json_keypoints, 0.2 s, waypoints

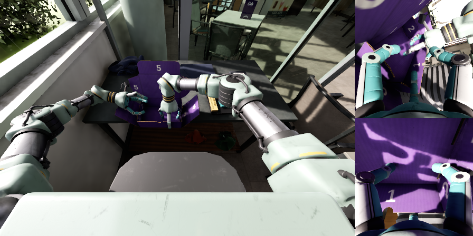R 493 44 822, -17 0 -99, -49 -87 9, 86, tips 0 -51 147, 44 26 146, -44 25 147. L 548 189 901, -2 -96 -29, 4 -29 96, 73, tips 0 45 146, 40 -17 147, -39 -22 146. Base. Camera 93 1 1402, 58 0 -81, 0 -100 0
{"right": {"points": [513.4, 44.5, 940.4, 519.0, 90.0, 817.5, 466.8, -1.7, 826.8], "thumb": [0.0, -51.5, 146.8], "index": [43.7, 25.7, 146.5], "middle": [-44.1, 25.3, 146.5]}, "left": {"points": [551.0, 303.5, 935.7, 550.0, 175.3, 945.8, 546.3, 201.9, 857.0], "thumb": [0.0, 45.5, 146.4], "index": [39.7, -17.1, 146.8], "middle": [-38.6, -21.8, 146.2]}, "base": [0.0, 0.0, 0.000]}

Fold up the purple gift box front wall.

{"right": {"points": [517.2, 42.1, 927.1, 520.9, 90.9, 804.0, 467.0, -6.9, 814.7], "thumb": [0.0, -54.0, 147.5], "index": [56.6, 18.9, 147.2], "middle": [-43.0, 24.3, 146.5]}, "left": {"points": [533.8, 308.7, 912.1, 533.3, 181.4, 933.4, 533.3, 201.3, 840.5], "index": [37.7, -28.1, 146.8], "middle": [-38.7, -22.6, 146.2]}, "base": [0.1, 0.1, 0.000]}
